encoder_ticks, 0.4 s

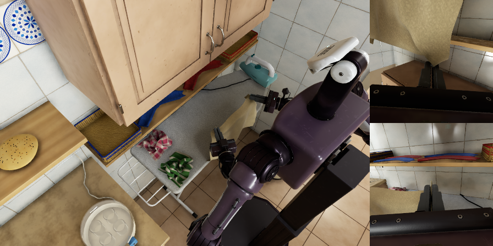R joints -47 25 10 124 -17 18 19, 406 -206 1134, 88 48 -4, 48 -88 -1, 3. L joints -13 54 -66 127 49 5 19, 367 77 1135, 89 -45 -3, 45 89 -1, 3. Torso joints 945. Base. Camera -73 606 2140, 46 -36 -81, -63 -78 -2
1509,2328,2161,3458,1852,2254,2265,3,1904,2663,1299,3489,2600,2106,2260,3,945,0,0,2048

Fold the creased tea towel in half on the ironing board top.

1509,2318,2152,3446,1864,2250,2248,5,1902,2645,1287,3470,2618,2101,2248,0,946,0,0,2048
